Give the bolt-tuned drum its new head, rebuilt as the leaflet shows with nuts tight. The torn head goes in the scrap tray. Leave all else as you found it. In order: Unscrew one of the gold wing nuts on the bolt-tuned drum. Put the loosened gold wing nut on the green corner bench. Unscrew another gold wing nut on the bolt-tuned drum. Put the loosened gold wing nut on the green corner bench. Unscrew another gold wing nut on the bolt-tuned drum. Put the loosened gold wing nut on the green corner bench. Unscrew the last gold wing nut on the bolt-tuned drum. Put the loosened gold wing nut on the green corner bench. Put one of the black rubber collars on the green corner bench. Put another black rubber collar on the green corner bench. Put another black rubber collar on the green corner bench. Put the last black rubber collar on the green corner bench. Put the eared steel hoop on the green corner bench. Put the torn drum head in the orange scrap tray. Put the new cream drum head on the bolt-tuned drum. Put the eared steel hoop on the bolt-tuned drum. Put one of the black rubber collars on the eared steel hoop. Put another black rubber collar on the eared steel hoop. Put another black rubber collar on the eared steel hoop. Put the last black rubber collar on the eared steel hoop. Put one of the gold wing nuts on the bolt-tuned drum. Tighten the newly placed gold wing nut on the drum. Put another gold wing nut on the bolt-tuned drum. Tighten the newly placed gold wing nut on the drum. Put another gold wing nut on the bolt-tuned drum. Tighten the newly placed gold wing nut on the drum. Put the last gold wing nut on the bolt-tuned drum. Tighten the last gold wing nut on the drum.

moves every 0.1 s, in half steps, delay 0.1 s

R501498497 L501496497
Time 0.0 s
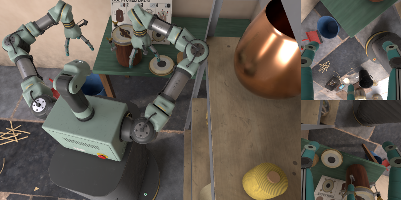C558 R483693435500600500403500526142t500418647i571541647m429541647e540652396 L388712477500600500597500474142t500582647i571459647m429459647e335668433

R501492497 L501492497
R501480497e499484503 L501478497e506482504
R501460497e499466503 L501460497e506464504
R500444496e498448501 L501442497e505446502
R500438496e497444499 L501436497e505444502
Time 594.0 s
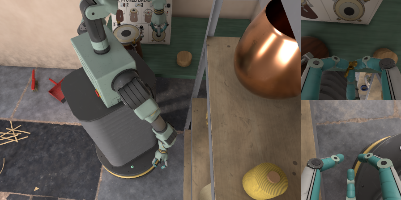C558 R501876347485591461426515565036t500474646i522513647m478513647e511754353 L504722515499600500577501563010t500514631i512493632m490495630e439653541

L454442502500368500500
L451444501500368500500
L451446501501368502500
L450448503501368502500m506501497
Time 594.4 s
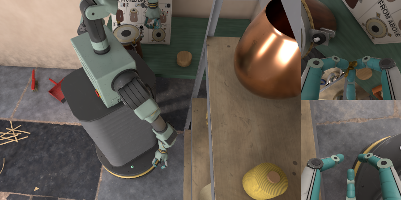C558 R501876347485591461426515565036t500474646i522513647m478513647e511754353 L495713516500600500508500600010t500514631i512493632m490495630e430651542

L450448503498368501500
L448450502498370501500
L445456501500370500500e449496502
L441470502501370502500
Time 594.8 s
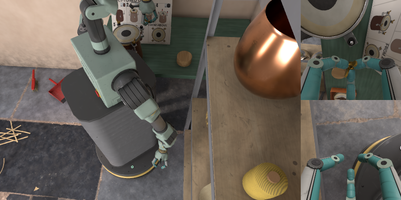C558 R501876347485591461426515565036t500474646i522513647m478513647e511754353 L487704517500600499435501576010t500514631i512493632m491495630e421651543

L444488504501372502500
L458512503498390501500
L477528500500414500500
L491526499500450500500
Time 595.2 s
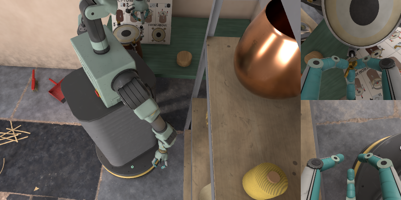C558 R501876347485591461426515565036t500474646i522513647m478513647e511754354 L479705517501600499402501518010t500514631i512493632m491495630e414655543

hold
Lt500497498i491506493m504500498
Lt500498499i492505494m503499499
L499496496500500500500
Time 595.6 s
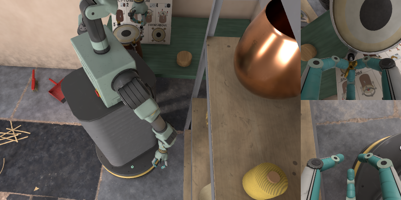C558 R501876347485591461426515565036t500474646i522513647m478513647e511754354 L479707517500600500400500508010t500514631i512493632m490494630e414656543

Li492506493
Lt500497498m503500499
hold
hold
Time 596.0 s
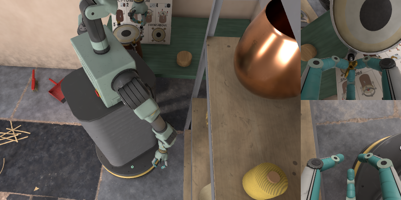C558 R501876347485591461426515565036t500474646i522513647m478513647e511754354 L479707517500600499400500508010t500514631i512493632m490494631e414656543

L500498496i491506493
Lm504500499
hold
hold
L497504499
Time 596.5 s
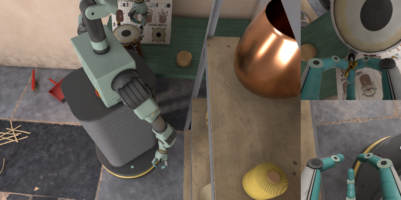C558 R501876347485591461426515565036t500474646i522513647m478513647e511754354 L479707517500600499400500508010t500514631i512493632m490495631e414656543

L497510499
L497514499
L497514499
L499512498
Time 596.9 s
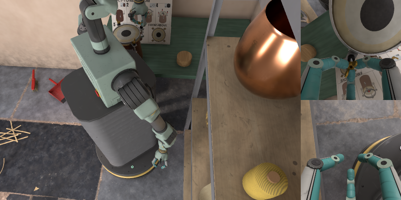C558 R501876347485591461426515565036t500474646i522513647m478513647e511754354 L479709517500600499400500508010t500514631i512493632m490495631e414657543

L499510498
hold
hold
hold
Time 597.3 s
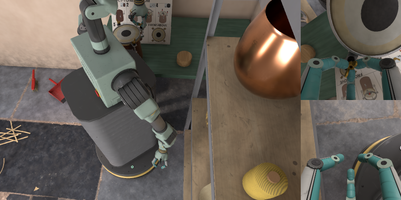C558 R501876347485591461426515565036t500474646i522513647m478513647e511754354 L479711517500600499400500508010t500515631i512493632m490495631e413658543

L499500496500508500500
L499502496500522500500
L499502496500562500500
L499498496500600500500
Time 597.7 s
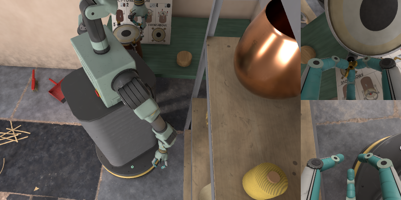C558 R501876347485591461426515565036t500474646i522513647m478513647e511754354 L479711517500600499401501515010t500515631i512493631m490495631e413658543

L499498496500630500500t500496498i490507492m506500497e503480497
L499498496502640499500t500495498i489508491m507500496
L499498496502642499500t500495497m508500495
L498498494502642499500i490508492m508500496
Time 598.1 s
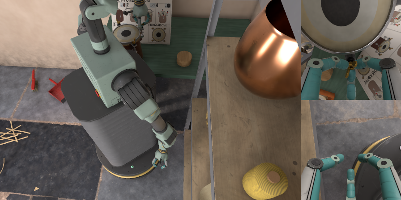C558 R501876347485591461426515565036t500474646i522513647m478513647e511754353 L479712517500600499438501578010t500514631i512493631m490495631e413655543

L499498496500642500500m507500496
L499498496500644500500
L497498497500644500500e501482497
L497498497502642499500
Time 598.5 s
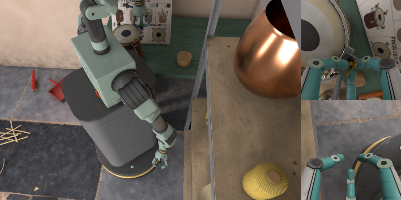C558 R501876347485591461426515565036t500474646i522513647m478513647e511754353 L479712517499600499519501598010t500514631i512493631m490495631e414653543

L497498497502642499500
L497498497500642500500
L497498499500642500500
L497498499499642498500
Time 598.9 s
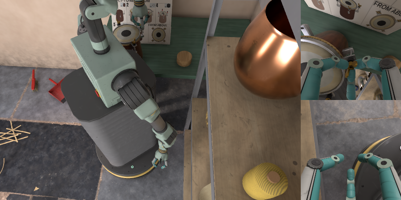C558 R501876347485591461426515565036t500474646i522513647m478513647e511754354 L478712517499600500587501550010t500514631i512493631m490495631e414650542

L497498499499642498500e497488497
L497498499499642498500
L498498501500642500500
L498500501500642500500e499486496
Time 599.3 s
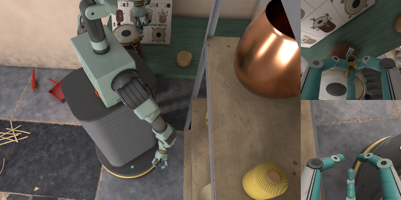C558 R501876347485591461426515565036t500474646i522513647m478513647e511754354 L478712517500600500595500467010t500514631i512493631m490495631e412649542

L500498500500642500500
L500498500500642500500
L500498500500642500500
L500498500500644500500
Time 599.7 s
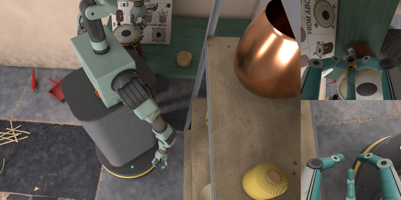C558 R501876347485591461426515565036t500474646i522513647m478513647e511754353 L478712517500600500537500407010t500514631i512493631m490495631e412646541

L502498499500644500500e503486497
L502498499500642500500
L501498497500642500500i490509491m508499496
L501500497500634500500
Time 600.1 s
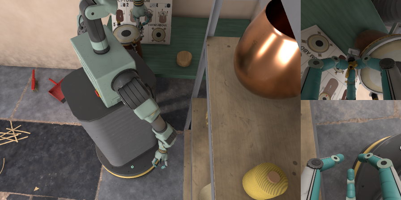C558 R501876347485591461426515565036t500474646i522513647m478513647e511754354 L478712518501600500454500411010t500514631i512493631m490495631e412644541

L501498497501596502500
hold
L499498496501514502500
Lt500497499i493507494m505498498
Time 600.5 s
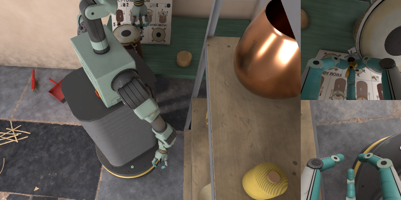C558 R501876347485591461426515565036t500474646i522513647m478513647e511754354 L478712518501600500416500446010t500514631i512493631m490495631e412644540

Lt500496498i492508493m506498497
Lt500497499i493506495m505500498
L499498496500498500500t500499499i497502498m502500499
L500498494500496500500t500501500i501500500m499500500
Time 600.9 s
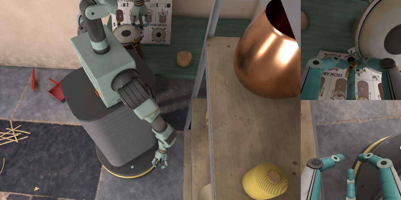C558 R501876347485591461426515565036t500474646i522513647m478513647e511754354 L478712518500600500416500446010t500514631i512493631m490495631e412644540

L500500494500492500500t500502500i502499500m498499500
L499498492500484500500t500504500i503499500m497498500
L499498492500446500500t500505500i504498500m496498500e508500499
L500498494502402499500t500514502i511494501m487492501e504500500
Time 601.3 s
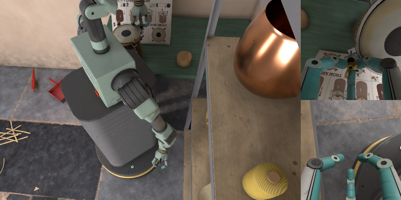C558 R501876347485591461426515565036t500474646i522513647m478513647e511754354 L478712517501600499419500441016t500517631i514492631m487493631e412644541

L500498496502370499500t500517502i511494501m487492501
L501496497500360500500t500516502
L499496498500358500500t500504500m495497501
L499496498500358500500t500497499
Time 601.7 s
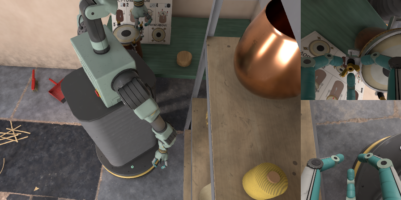C558 R501876347485591461426515565036t500474646i522513647m478513647e510754354 L478712517501600500480500402046t500535634i525486633m475486632e413645541

L497498499500358500500
L499498498500358500500e505510502
L499498498500358500500
L499496496500358500500t500499500
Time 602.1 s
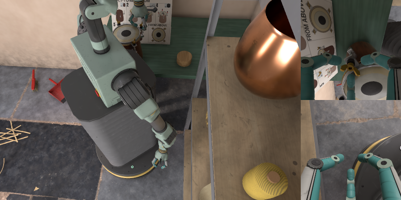C558 R501876347485591461426515565036t500474646i522513647m478513647e511754354 L478712517500600500561500421044t500531632i526485633m474485632e413647541

L499498496500358500500
L499498496500358500500e503510503
L499498498500358500500
L499496498500358500500
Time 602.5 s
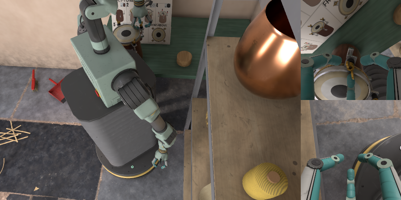C558 R501876347485591461426515565036t500474646i522513647m478513647e510754354 L478712517500600500600500495043t500530632i526485633m474485632e413650542

L499496498500358500500
L499498498500358500500
L499498498501358502500e505508502
L499498498500358500500
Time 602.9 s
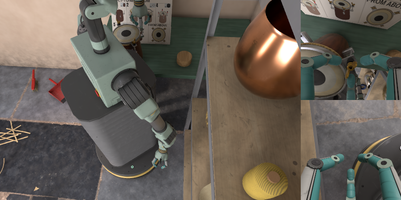C558 R501876347485591461426515565036t500474646i522513647m478513647e510754354 L478712517500600500569500572043t500530632i526485633m474485632e413652543

L499496496500358500500
L499496496500358500500
L499498498500358500500
L499498498500358500500
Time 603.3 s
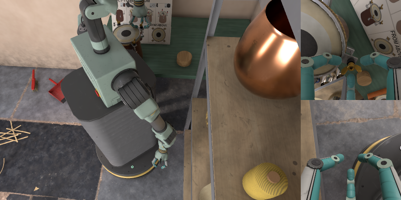C558 R501876347485591461426515565036t500474646i522513647m478513647e510754354 L478712517500600499491501600043t500530632i526485633m474485632e413655543

L499498498500358500500e503510501
L499496496500366500500
L499496498500406500500
L499496498500452500500
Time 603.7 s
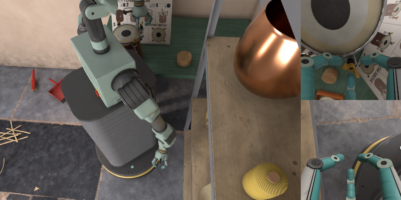C558 R501876347485591461426515565036t500474646i522513647m478513647e511754354 L478712517500600500420500560043t500530632i526485633m474485632e413657543

L499498498
hold
hold
L501494497500496500500t500495500i496502500m504502500
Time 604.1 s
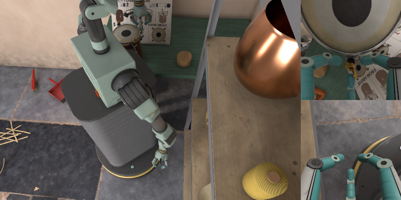C558 R501876347485591461426515565036t500474646i522513647m478513647e511754354 L478712517500600499413501550043t500530632i526485633m474485632e413657543

L505492496500494500500t500487500i490506500m510506500
L505492496500490500500i490506500m510506500
L502496495501500502500t500490500i489506500m511506500
L499498496501542502500t500494500i495502500m505502500
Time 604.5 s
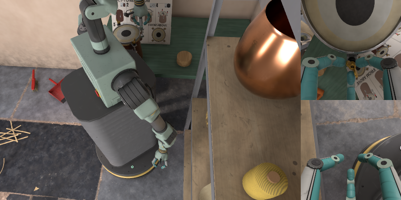C558 R501876347485591461426515565036t500474646i522513647m478513647e511754354 L479711517500600499412500547020t500518633i516491633m484491633e414657543

L498498494500592500500t500505500i496502500m505502500
L498496494500630500500t500502499i498501498m502501498
L496498495500644500500t500498496i493505494m507504494e499484498
L494498496500646500500t500489494i487510489m513508490
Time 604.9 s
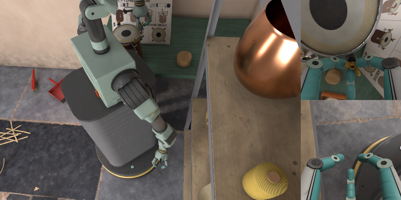C558 R501876347485591461426515565036t500474646i522513647m478513647e511754354 L479711516499600500457500590015t500519632i511491632m489493631e414655543

L493498498500646500500t500489494i487510490
L493496498500646500500i491508493
L494496500500646500500m510506493e495486498
L494498502500646500500
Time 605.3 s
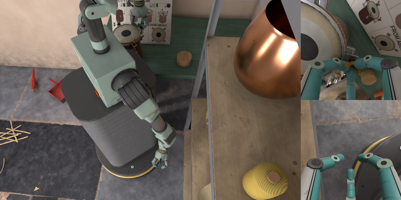C558 R501876347485591461426515565036t500474646i522513647m478513647e510754354 L478711516499600500543500590009t500517631i508492630m491495630e413653543

L496498501500646500500
L497498503499646498500e494484496
L499498503500646500500
L500498504500644500500
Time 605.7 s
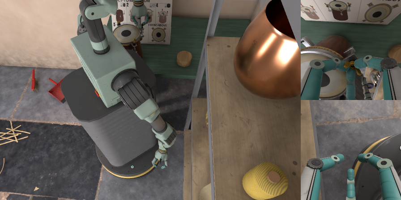C558 R501876347485591461426515565036t500474646i522513647m478513647e511754354 L477711517500600500597500525009t500517631i508492630m491495630e412650542

L501498504500644500500
L501498504499646498500
L503498501499646498500
L504498500502646499500e503484497
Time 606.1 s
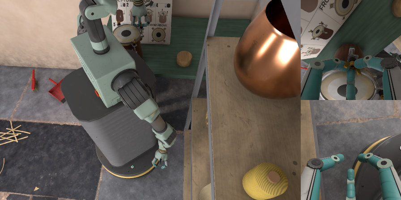C558 R501876347485591461426515565036t500474646i522513647m478513647e511754354 L477711518500600500581500442009t500517631i508492630m491495630e412648542

L504498500502646499500
L506498498500646500500
L506498498500646500500
L505498496500646500500e508484497
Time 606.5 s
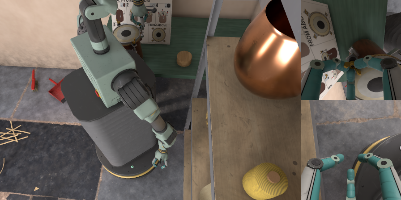C558 R501876347485591461426515565036t500474646i522513647m478513647e511754353 L478711518500600500507500400009t500517631i508492630m491495630e412646541

L504498494500646500500i492509493
L504498492500646500500
L502498493500638500500
L502498493500598500500
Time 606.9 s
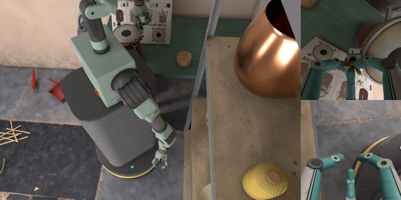C558 R501876347485591461426515565036t500474646i522513647m478513647e510754354 L479711518501600500428500430009t500517631i508492630m491495630e413644541

hold
Li493508494m510506492
hold
hold
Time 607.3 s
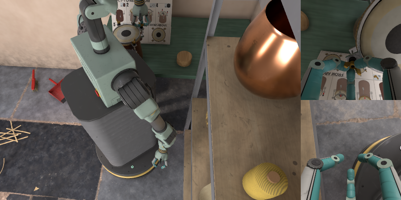C558 R501876347485591461426515565036t500474646i522513647m478513647e510754354 L479711518501600500415500448009t500517631i508492630m491495630e413643540

L496498495t500495497i496504497m505503496
L495498493500494500500t500501500i499500500m501500500
L493498492500492500500t500502500i501499500m499499500
L493498492500482500500t500503500i503499500m497499500
L493498492500444500500t500504500i504499500m496499500
L495498493500400500500t500508500i511497501m491496501e503504501
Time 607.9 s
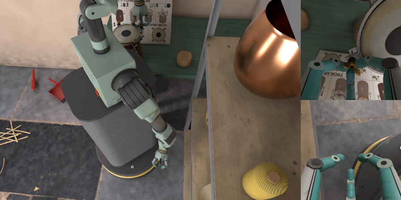C558 R501876347485591461426515565036t500474646i522513647m478513647e510754354 L479711517501600500418501442014t500519632i508490630m489493630e412644541

L496498495500368500500t500511500i519493501m484491501e504504500
L499498496500358500500t500508500i520493501m486492501
L499498498500356500500t500504501i511497501m489494501
L499498498500356500500i503500501m496498501
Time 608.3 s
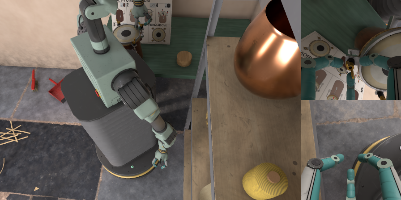C558 R501876347485591461426515565036t500474646i522513647m478513647e511754354 L478712517501600500480500402043t500529632i526484632m475485631e412645541

L499498498500356500500m500500501
L499496498500358500500i498501501
L499496498500358500500e503510503
L499496498500356500500
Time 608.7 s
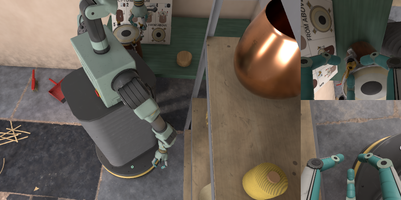C558 R501876347485591461426515565036t500474646i522513647m478513647e511754354 L478712517500600500562500421045t500530633i527484633m473484632e413648542

L499498496500356500500
L499498496500356500500
L499498498500358500500e503506501
L499498498500356500500
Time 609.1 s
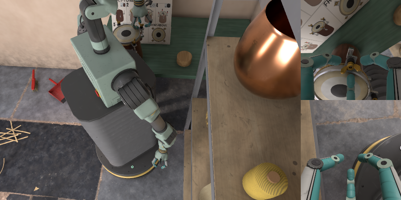C558 R501876347485591461426515565036t500474646i522513647m478513647e511754354 L478712517500600500600500496044t500530633i526485633m474485632e413650542

L499496498500356500500
L499496496502356499500
L499498496500358500500
L499498498500358500500
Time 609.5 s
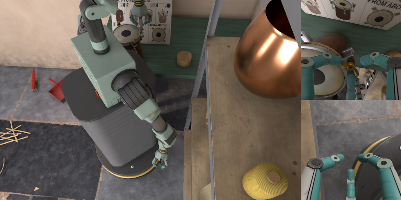C558 R501876347485591461426515565036t500474646i522513647m478513647e511754353 L478712517500600500568500574044t500530633i526485633m474485632e413652542

L499498498500356500500
L499496498501356502500e505506502
L499496498500356500500
L499498498500358500500
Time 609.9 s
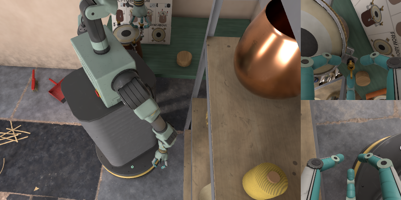C558 R501876347485591461426515565036t500474646i522513647m478513647e511754354 L478712517500600500488500599044t500530633i526485633m474485632e413654543

L499498496500356500500
L499498496500356500500
L499496498500356500500
L499498498500366500500e501510502
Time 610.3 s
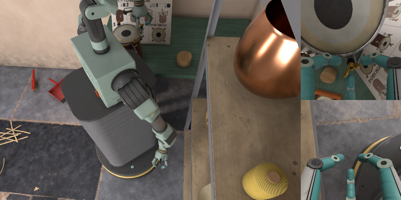C558 R501876347485591461426515565036t500474646i522513647m478513647e511754354 L478712517500600500416500555044t500530633i526485633m474485632e413657543

L499498498500406500500
L499498498500452500500
L499496496500486500500
hold
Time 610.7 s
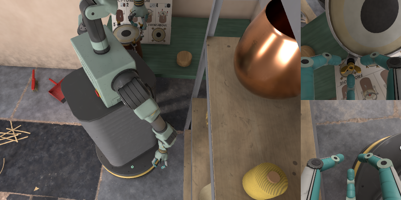C558 R501876347485591461426515565036t500474646i522513647m478513647e511754353 L478712517500600500400500506044t500530633i526485633m474485632e413658543

hold
Lt500494500i496503500m503502500
L500496496t500487500i489506500m510506500
Lt500487500i489506500m510506500
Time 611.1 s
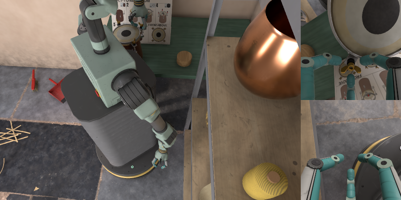C558 R501876347485591461426515565036t500474646i522513647m478513647e511754353 L478712517500600499400500505035t500524633i522487633m477486633e413658543

L500496496500506500500t500490500i489506500m510506500
L499496498500546500500t500497500i495503499m505503500
L497496499499594498500i496503499m504503500
L497496499499630498500t500498500m504502500
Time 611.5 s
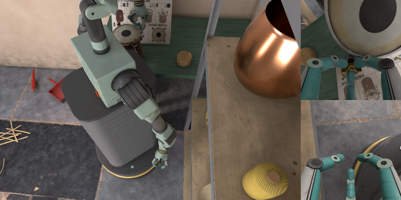C558 R501876347485591461426515565036t500474646i522513647m478513647e511754353 L478711516500600499404500528016t500516633i513492633m486492633e414657543

L497498499501644497500t500500499i497502499m503501499
L498498501502646499500t500496496i493504495m507504494
L498498501502646499500t500492493i489506491m512507490e501484497
L498498501500644500500t500491494i489506491m512507490
